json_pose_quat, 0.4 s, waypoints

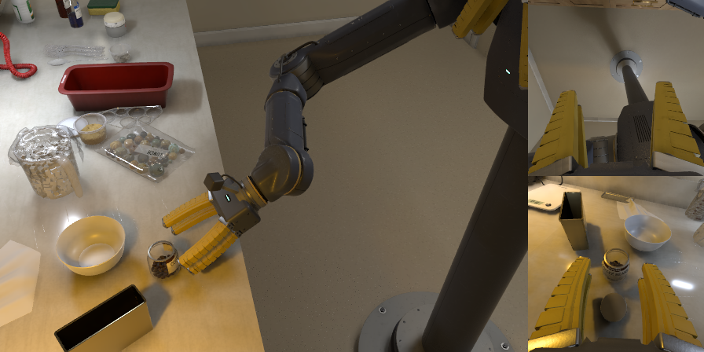R 784 -79 54, 89 -1 -45, -1 -100 0, 79. L 351 102 431, 0 0 -100, -8 -100 0, 110. Camera 883 523 789, -30 -66 -69, -91 41 0
{"right": {"position": [0.784, -0.079, 0.054], "rotation": [0.001, 0.853, -0.004, 0.523], "gripper": 0.079}, "left": {"position": [0.351, 0.102, 0.431], "rotation": [0.000, -0.999, 0.041, 0.000], "gripper": 0.110}}

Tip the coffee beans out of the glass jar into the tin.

{"right": {"position": [0.830, -0.080, 0.027], "rotation": [0.000, 0.853, -0.004, 0.523], "gripper": 0.078}}
